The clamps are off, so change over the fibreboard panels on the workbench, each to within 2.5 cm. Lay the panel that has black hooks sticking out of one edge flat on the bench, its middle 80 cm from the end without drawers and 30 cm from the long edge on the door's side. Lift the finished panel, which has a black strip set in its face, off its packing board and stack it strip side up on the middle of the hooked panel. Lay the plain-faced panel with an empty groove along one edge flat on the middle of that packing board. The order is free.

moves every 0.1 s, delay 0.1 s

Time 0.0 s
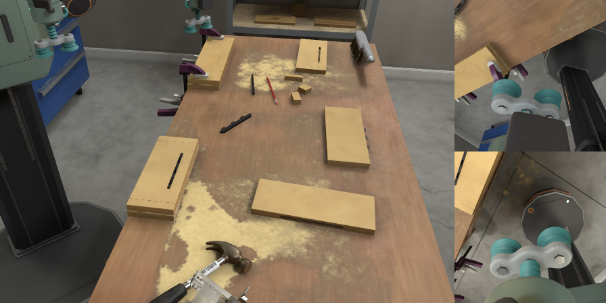C537 R421582435501600500419500442040e349518434 L482601514501600499419500441040e417507498

hold
R500503500 L500502500
R500509500e500509500 L500509500e500509500
R500517500e500518501 L500517500e500518500
R500524500e500523499 L500524500e500523500
R500526500e500523497 L500526500e502523499
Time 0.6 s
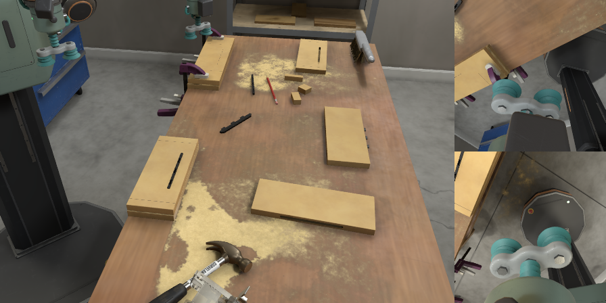C537 R421589435501600500419500442040e349525433 L482607514501600499419500441040e418513498

R500524500e500522498 L500524500e502522499
R500521500e500521499 L500521500e500521500
R499521500e500521500 L499521500e500521500
R499520500e500521500 L499520500e499521500
R500515500e499519504 L500515500e497520501
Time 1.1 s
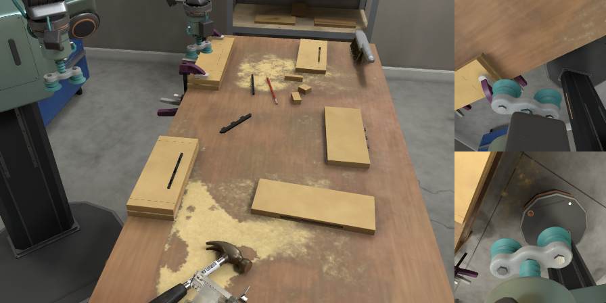C537 R421601435500600500419500442040e349536433 L482620514501600499419500441040e418525498

R500507500e499511505 L500507500e496512502
hold
hold
hold
hold
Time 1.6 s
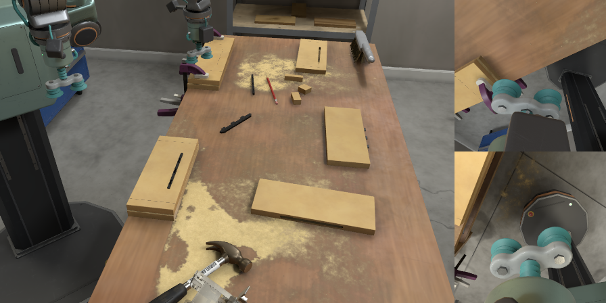C537 R421602435501600500419500442040e349539434 L482621514501600499419500441040e417528498

L506503488500503500500
L513506476499507500500
L519509464499510499500
L523511456499512499500
L525512451498513499500
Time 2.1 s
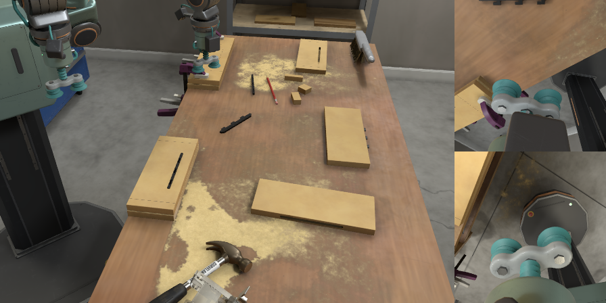C537 R421602435501600500419500442040e349539434 L489625500501600499412500452040e423531495

L526512450498513499500
L526512451498513499500
L526512451498513499500
L526511450497513499500
L526511450497513500500
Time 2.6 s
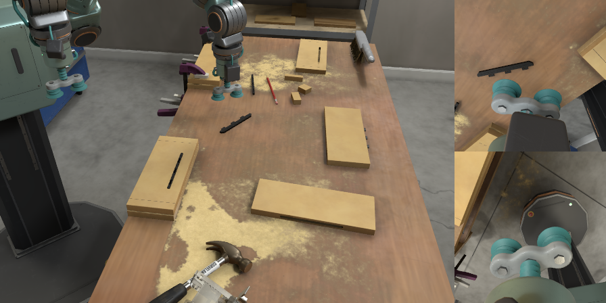C537 R421602435501600500419500442040e349539434 L503631474501600496403500474040e436541489

L526512450498513500500
L526512450498513499500
L526512450497513499500
L526512451497513499500
L525514451498513500500
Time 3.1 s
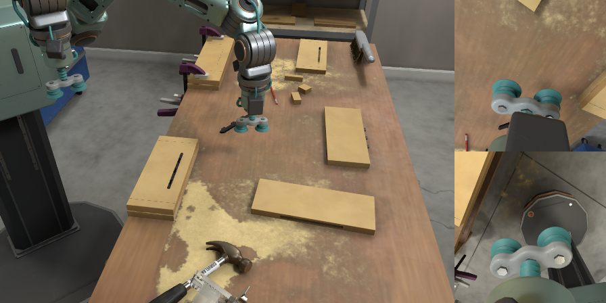C537 R421602435501600500419500442040e349539434 L516637448500600493400500498040e452557486

L525517452498513500500
L523522457497513500500
L520526463497513500500
L515524473497511499500
L510519483498508499500
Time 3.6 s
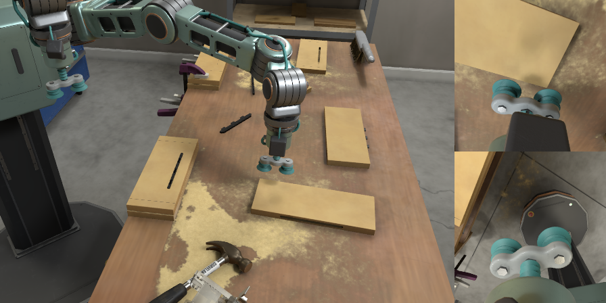C537 R421603435501600500419500442040e349539434 L527648427497600491402499521040e469590485

L505510492
L502503498499501500500
hold
hold
L501506500500500500460
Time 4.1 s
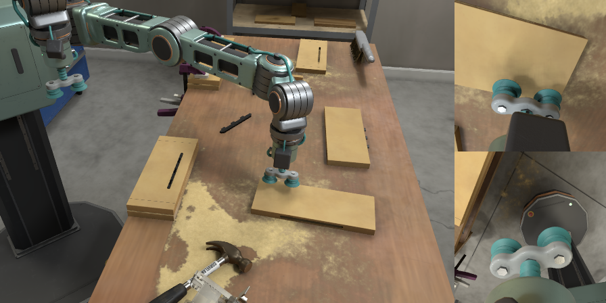C537 R421602435501600500419500442040e349539434 L528651425497599490403500524040e469597484

L501511500
L501513500
L501510500
L500508500
L500505500
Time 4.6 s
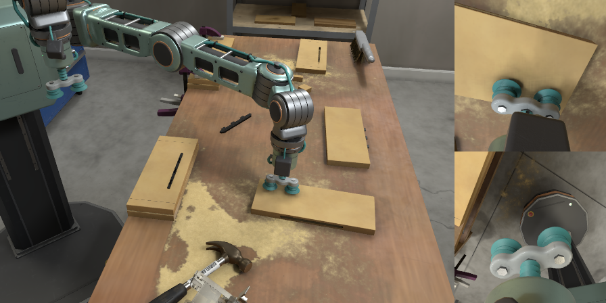C537 R421603435501600500419500442040e349539434 L529656425497599490403500524000e470601484

L500503500
hold
hold
L500498500
L500494500499499500500
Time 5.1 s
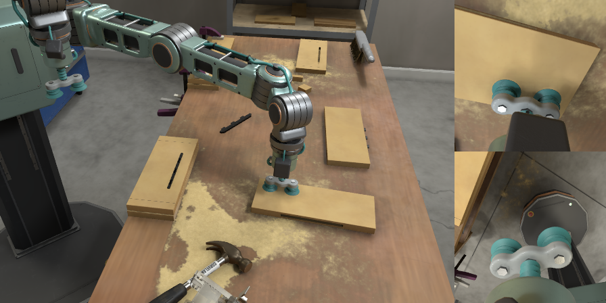C537 R421603435501600500419500442040e349539434 L529657425497600491403500524000e469601484

L500488500499495500500
L498484500500490499500
L494481499500486499500
L491481498500482499500
L486483498500481499500
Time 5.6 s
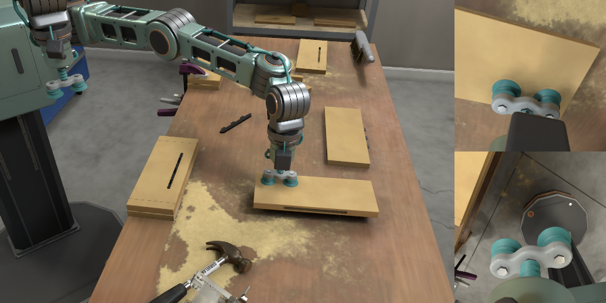C537 R421602435501600500419500442040e349539434 L526650425499600491400500504000e467589483

L482486498500480500500
L480488499500480500500
L478491499500481499500
L477494499500481499500
L477496498501481499500
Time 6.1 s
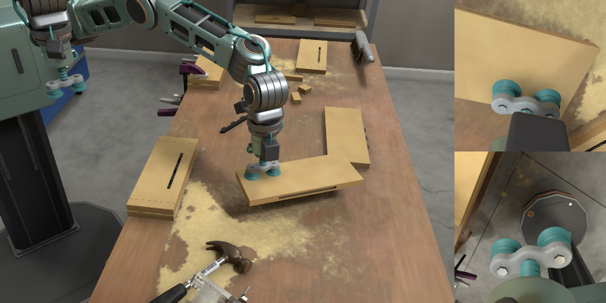C537 R421603435500600500419500442040e349539434 L516645424503600491405499467000e456571480

L477498499501480499500
L477499498500480499500
L476499498500481500500e479485492
L476500498501481500500e480487493
L477502499501481499500
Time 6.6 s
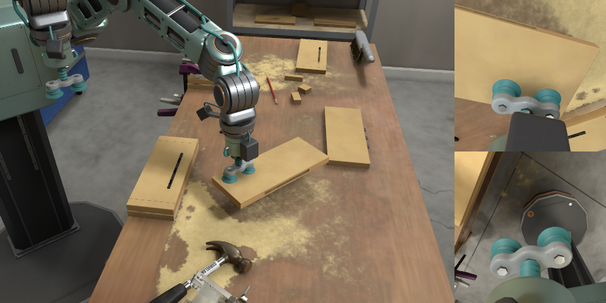C537 R421603435501600500419500442040e349539434 L503645423505600493424499435000e446561476

L477504498500481499500
L479505498500481500500
L481508499501480500500
L485510499501480500500
L488512499501481499500
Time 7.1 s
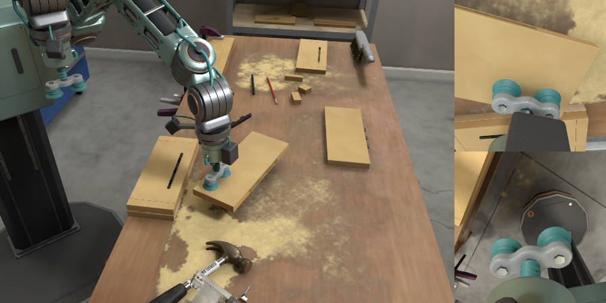C537 R421602435501600500419500442040e349539434 L493649422506600496453499412000e440558475

L493512500501481499500
L496512500500481499500
L499510500500484499500
L499508500501488499500
L500507500501493499500
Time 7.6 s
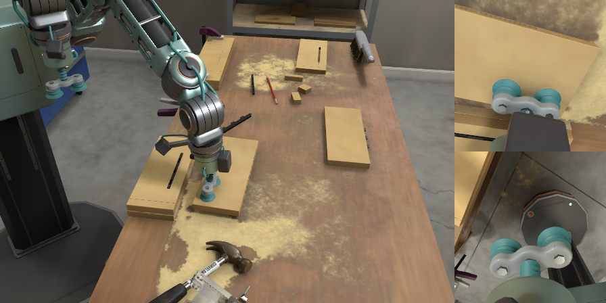C537 R421603435501600500419500442040e349539434 L491655422507600498483500402000e441560474

L499506500
L499505500
L500504500500500500530
L500504500501500500500
L500504500
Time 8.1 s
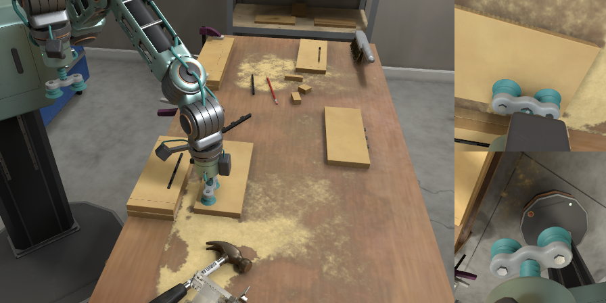C537 R420602436501600500419500442040e349539434 L491657422507600498485499401040e442561473

L500504500
hold
hold
L501489502
L506477504
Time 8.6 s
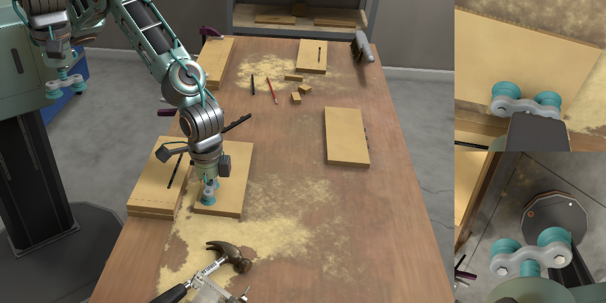C537 R421603435501600500419500442040e349539434 L491656422508600499485500401040e441561473

L518472513
L529476523500500499500
L538485531
L542494533500500498500
L543499533
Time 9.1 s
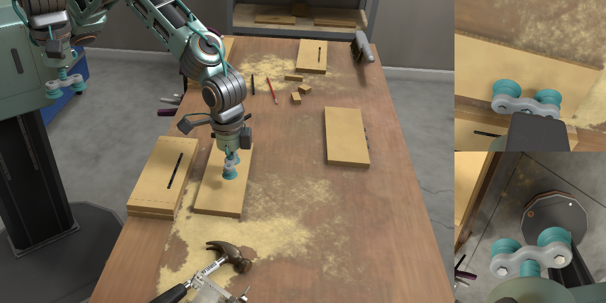C537 R421602435501600500419500442040e349539434 L507646435509600499485500401040e447556481

L542500532500500498500
L542500533499500498500
L543500534499500497500
L543499534
L542499533500500498500
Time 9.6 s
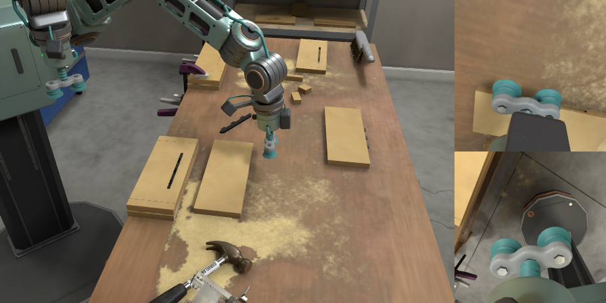C537 R421602435501600500419500442040e349539434 L529646452513599498485500401040e459561490

L542500533500500498500
L543500533500500497500
L543500533
L543500534499500498500
L542501534499500497500
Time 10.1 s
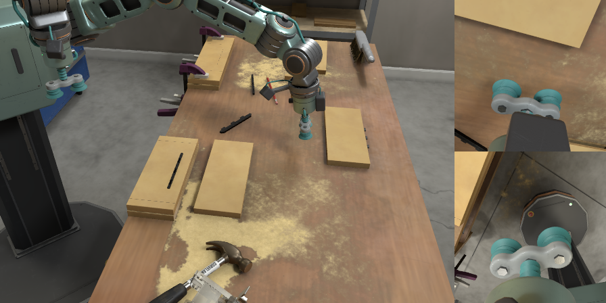C537 R421603435501600500419500442040e349539434 L552646470515599498484500401040e471571500

L542502533
L539505529500500497500
L535510526
L523514518499500498500
L512516511499499498500
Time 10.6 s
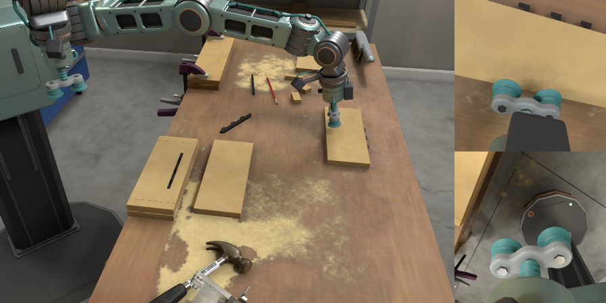C537 R421603435501600500419500442040e349539434 L570650485519598497484500401040e482593511

L505510503
L501503500
hold
hold
L500505500500500500460
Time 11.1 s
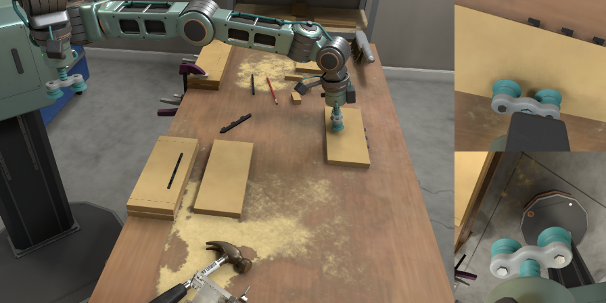C537 R421603435501600500419500442040e349539434 L572653486520598497485500401040e483596512

L499509500
L499510500
L499509500
L499508500
L499506500
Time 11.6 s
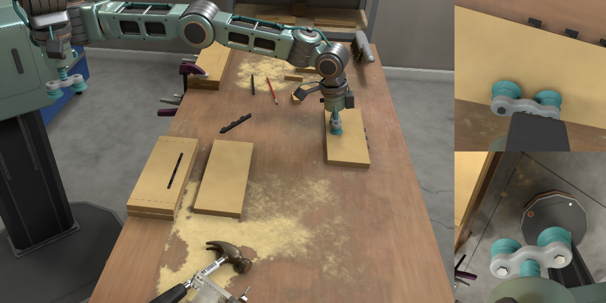C537 R421602435501600500419500442040e349539434 L571657486520598497485500401000e483598511

hold
hold
hold
hold
L500489498
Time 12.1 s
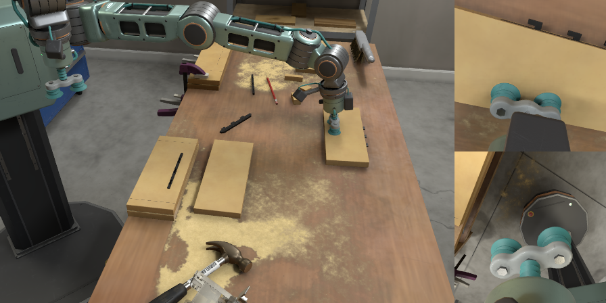C537 R421602435501600500419500442040e349539434 L571658486519598497485500401000e483599511

L497477495
L486469484
L473470476
L463478469500500500500
L459489466
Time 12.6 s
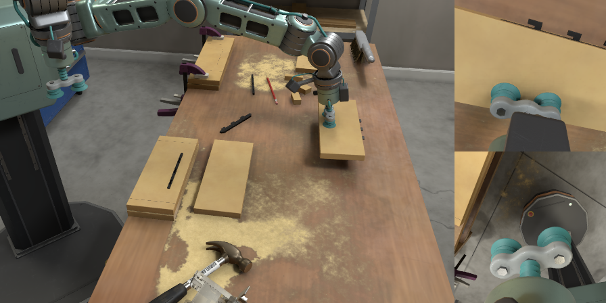C537 R420602435501600500419500442040e349539434 L561646477519598497485500401000e476577505

L458496465501500501500
L459499465e474474474
L458500464500501501500e476480475
L458502464500500501500e476484477
L462509467500500501500e480491479
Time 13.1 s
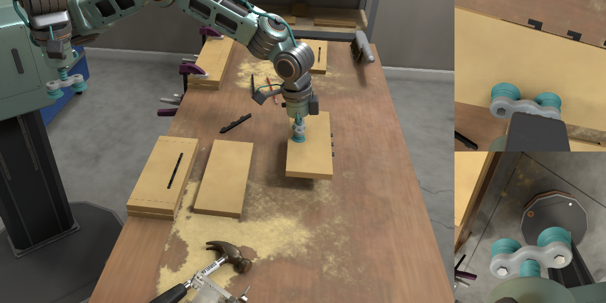C537 R421603435501600500419500442040e349539434 L539646458517599498485501401000e463564492

L468517472500500501500
L479524483
L491524493499500500500
L498518498499500500500
L500509500
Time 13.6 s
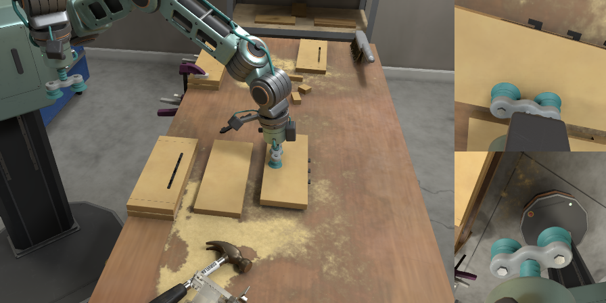C537 R421603435501600500419500442040e349539434 L529657449514599498485500401000e460567486

L500505500
L499504501500500499530
L500504500
hold
hold
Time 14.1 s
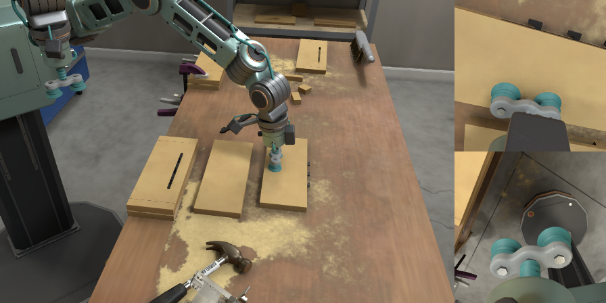C537 R420602435501600500419500442040e349539434 L529658449515599497485499401040e460568485

hold
hold
L498490500
L494479500
L481472497501500501500
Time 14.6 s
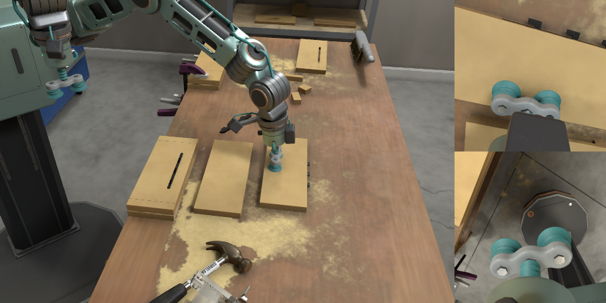C537 R421603435500600500419500442040e349539434 L529655449515599497485500401040e458565486

L466472494501500502500
L455481493501500503500
L450491492501500503500
L448497491501500503500
L448499492501500504500
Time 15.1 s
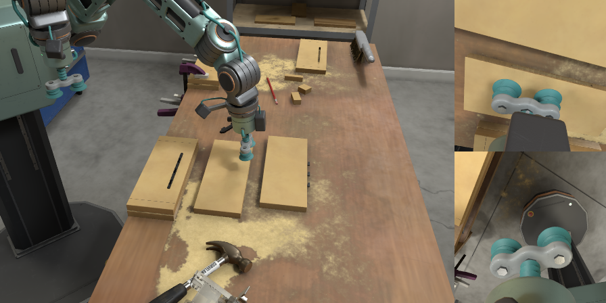C537 R421603435500600500419500442040e349539434 L506646446511599498485500401040e444550485

L447500492501500504500e473484495
L447500491501501504500e473486495
L447500491501500504500e475487497
L448500491501500504500e477488498
L452502492501500504500e480490498
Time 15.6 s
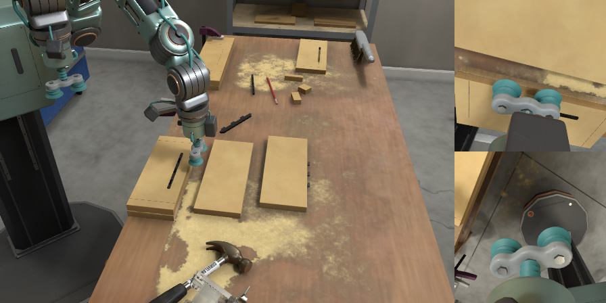C537 R421602435501600500419500442040e349539434 L478646441505600500485500401040e430542483

L457504493500500504500e484494498
L468507495500500503500
L480509497500500503500
L491507498
hold
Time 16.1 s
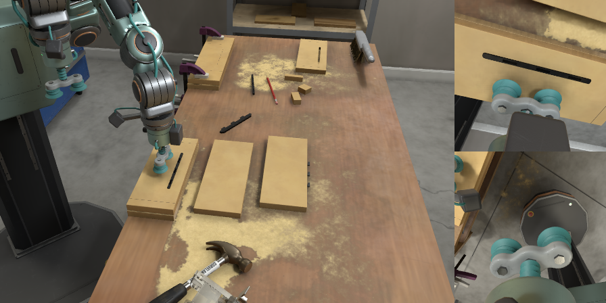C537 R421602435501600500419500442040e349539434 L463650438500600500485500401040e426541482

hold
hold
L500503500500500500460
L500507500
L500508500
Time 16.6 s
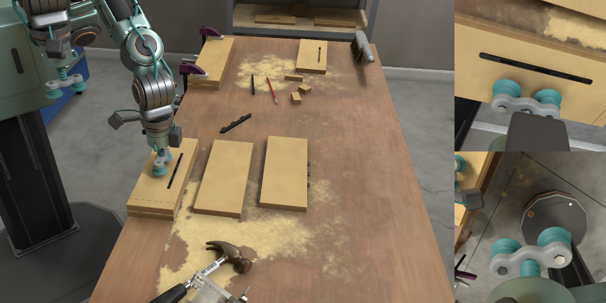C537 R421602435501600500419500442040e349539434 L463651438500600500485500401040e426542481

L500507500
L500504500
L500503500
hold
hold
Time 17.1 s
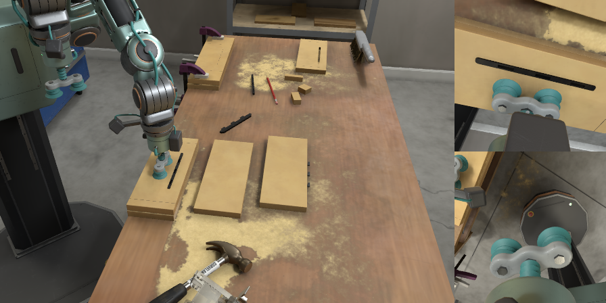C537 R420602435501600500419500442040e349539434 L463653438500600499485499401000e427543480

L504492501
L510482501
L525478501
L539481503
L550488504
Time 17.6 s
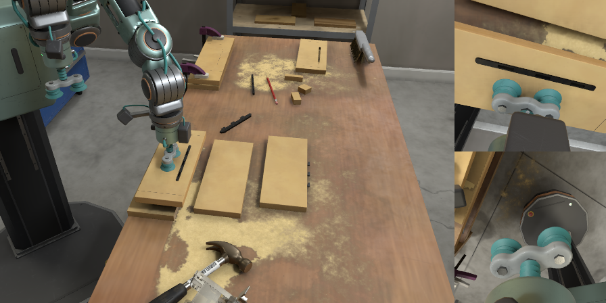C537 R420602435501600500419501442040e349539434 L473645439500600500485500401000e430542484

L553495503
L553499503
L552499504
L552499504
L553499504
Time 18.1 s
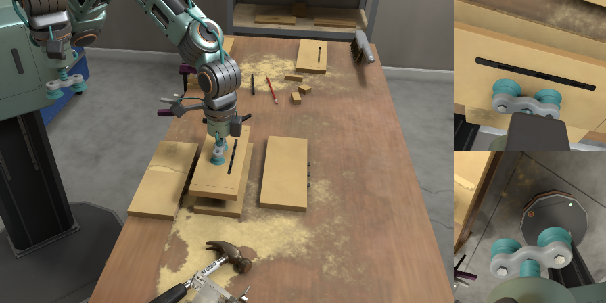C537 R421602435501600500419500442040e349539434 L501644441500600500485500401000e446552485

L553500504
L552501504
L549504504499500500500
L544508503
L532514502
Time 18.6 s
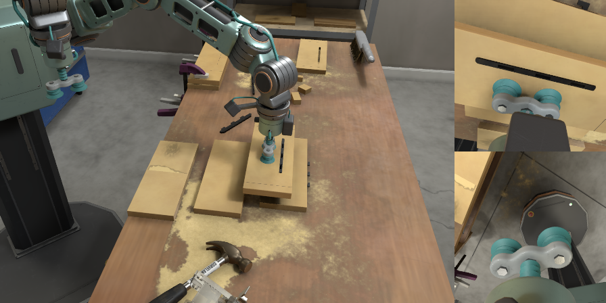C537 R421602435501600500419500442040e349539434 L528646444499600500485500401000e463570488

L517518501
L506515500
L501508499
L499504499
L499505500500500500530
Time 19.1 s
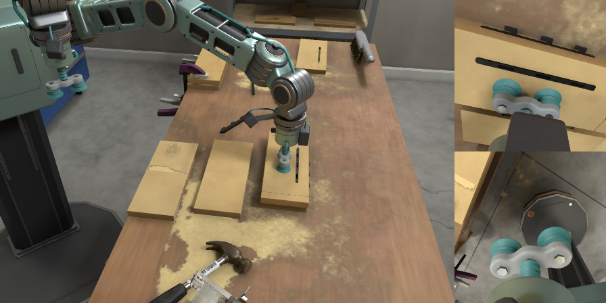C537 R420602435501600500419500442040e349539434 L532653444500600500485500401000e467578488

hold
hold
hold
hold
hold
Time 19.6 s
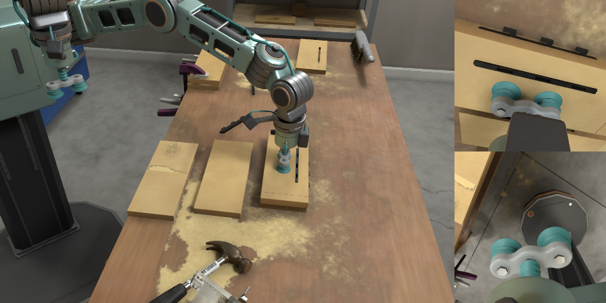C537 R421603435501600500419500442040e349539434 L532654444500600500485500401040e467579488

hold
hold
L495491500
L488482498
L473480496
L458485495
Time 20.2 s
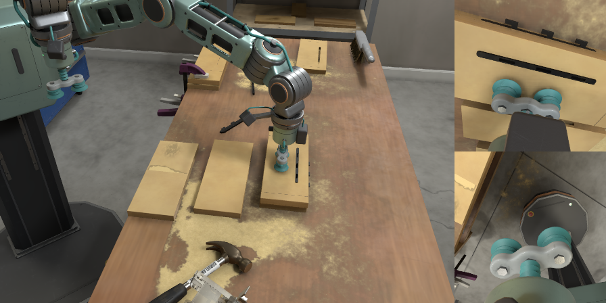C537 R421603435500600500419500442040e349539434 L529649443500600500485500401040e463570487

L450492494
L449498494
L454506494
L461512495
L474516497
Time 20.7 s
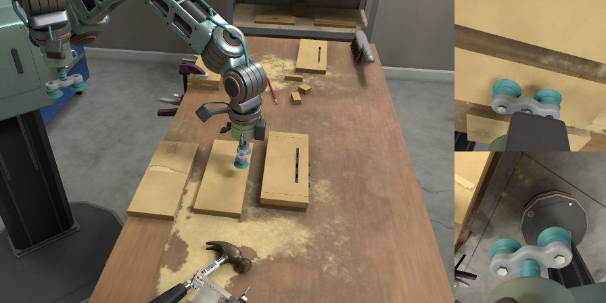C537 R421602435501600500419500442040e349539434 L504648440500600500485500401040e449555484

L487516499e494504491
L496511499e498505493
Le500502498
L500500500
hold
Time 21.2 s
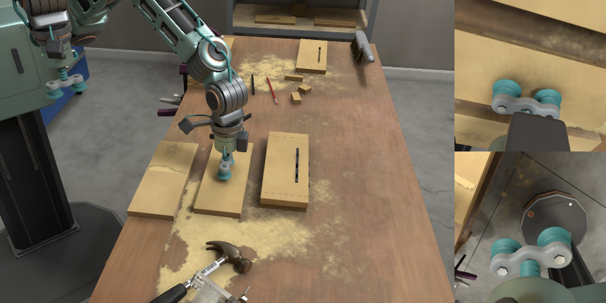C537 R421603435501600500419500442040e349539434 L499654439500600500485500401040e447556482

hold
hold
L500504500500500500460
L500507500
L500508500
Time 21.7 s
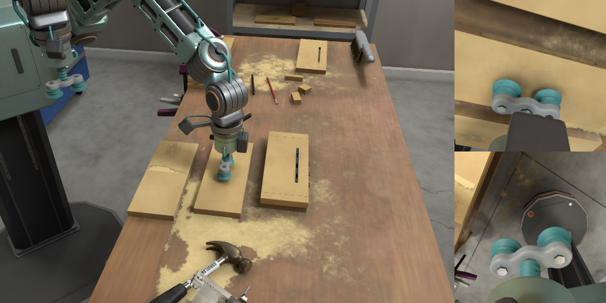C537 R421603435501600500419500442040e349539434 L499655439500600500485500401040e448557481

L500506500
L500505500
L500503500
L500504500
hold
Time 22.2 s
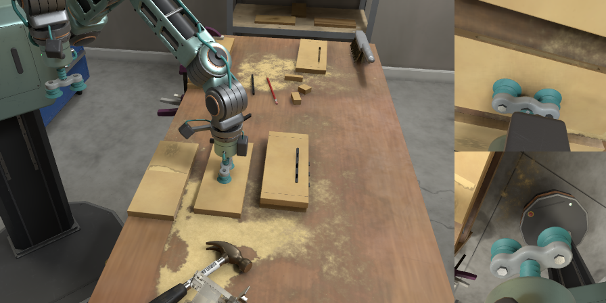C537 R420602435501600500419500442040e349539434 L499657439500600500485500401000e448558481

hold
L498491500
L494479500
L481470499
L465468498
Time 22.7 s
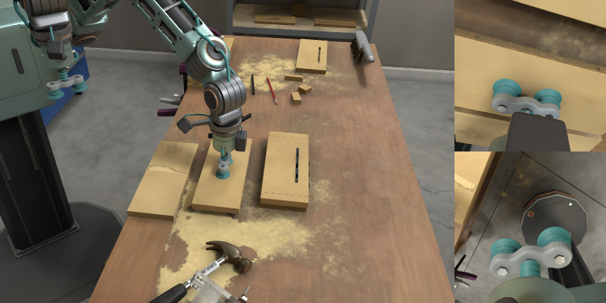C537 R421603435500600500419500442040e349539434 L496650439499600500485499401000e444552483

L453478498
L448490498501500500500
L450501498501500500500
L454508498
L466514499
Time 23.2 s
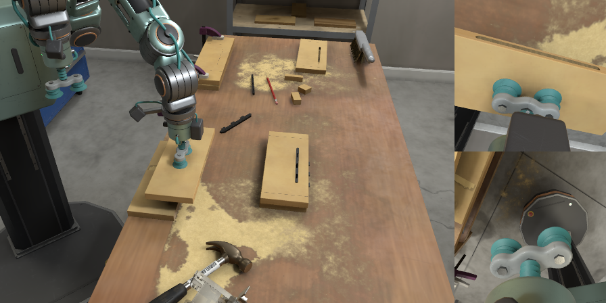C537 R421603435500600500419500442040e349539434 L470646438500600500485500401000e429542483

L480517500
L493515500
L499510500
L500505500
L499504501500500500530
